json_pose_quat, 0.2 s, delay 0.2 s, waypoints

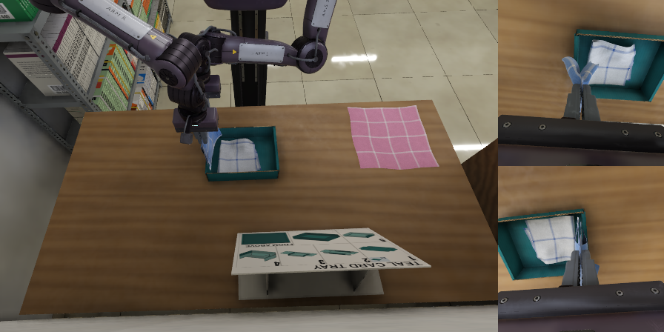R 448 -122 211, -4 0 -100, 3 -100 0, 3. L 350 -123 211, 17 1 -99, -3 100 0, 3. Base. Camera 886 37 871, -47 -3 -88, -2 100 -2
{"right": {"position": [0.448, -0.122, 0.211], "rotation": [0.002, 1.000, 0.016, -0.020], "gripper": 0.003}, "left": {"position": [0.350, -0.123, 0.211], "rotation": [0.085, -0.016, 0.996, 0.002], "gripper": 0.003}, "base": [0.000, 0.000, 0.000]}

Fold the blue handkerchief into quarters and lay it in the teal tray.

{"right": {"position": [0.448, -0.123, 0.211], "rotation": [0.001, 1.000, 0.018, -0.019], "gripper": 0.002}, "left": {"position": [0.350, -0.124, 0.211], "rotation": [0.084, -0.019, 0.996, 0.006], "gripper": 0.000}, "base": [-0.017, 0.039, 0.012]}
